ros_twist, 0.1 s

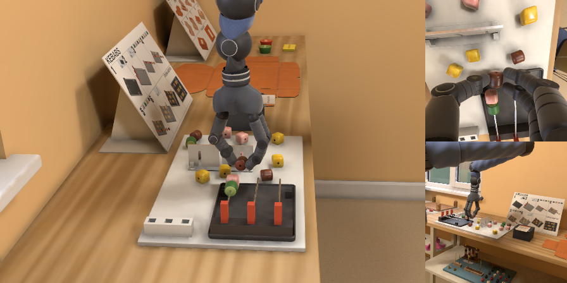R 621 85 83, -4 0 -100, -99 -14 4, 22, tips 0 -22 176, 15 22 178, -15 22 178. Base. Camera 147 1182 651, 41 -82 -40, -90 -43 -4

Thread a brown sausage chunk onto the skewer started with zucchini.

twist: {linear: {x: 0.016, y: 0.048, z: -0.063}, angular: {x: 0.04, y: -0.08, z: 0.41}}
gripper: {position: 0.007}
thumb: {thumb_x: 0.000, thumb_y: 0.000, thumb_z: 0.000}
index: {index_x: 0.000, index_y: 0.000, index_z: 0.000}
middle: {middle_x: 0.000, middle_y: 0.000, middle_z: 0.000}
cmd_vel: {linear: {x: 0.000, y: 0.000}, angular: {z: 0.00}}
